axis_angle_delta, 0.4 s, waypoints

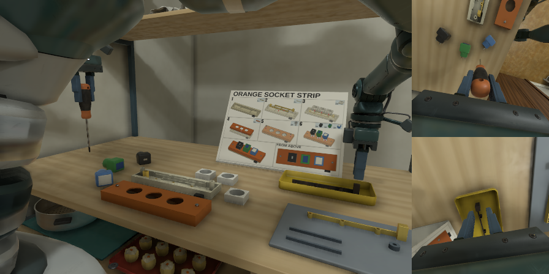R 549 -474 66, 0 0 -100, -98 22 1, 27. L 478 281 245, 0 -2 -100, -99 15 0, 33. Base. Camera -140 -244 281, 95 24 -20, 25 -97 1

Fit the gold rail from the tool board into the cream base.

right position: -16.1 -1.4 0.8; rotation: 0.14 -0.01 -0.99 0.6
left position: 0.0 0.0 0.0; gripper: 0.0
base: 0.0 0.0 0.0
